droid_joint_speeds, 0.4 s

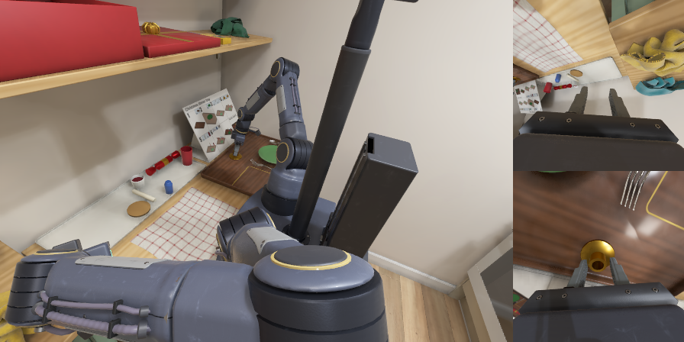R joints 43 37 2 93 -12 33 -59, 427 -486 802, 16 7 -98, -41 91 0, 42. L joints -43 -32 -72 122 -8 41 -69, 346 372 1010, 58 -38 -72, 54 84 0, 40. Torso joints 509. Base. Camera -40 505 1472, 26 -77 -58, -91 -39 11

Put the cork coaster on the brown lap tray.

[-0.68, -0.18, -0.30, 0.33, -0.07, -0.12, 0.92, 0.11, 0.00, 0.00, 0.00, 0.00, 0.00, 0.00, 0.00, 0.64, 0.000, 0.000, 0.000, 0.000]
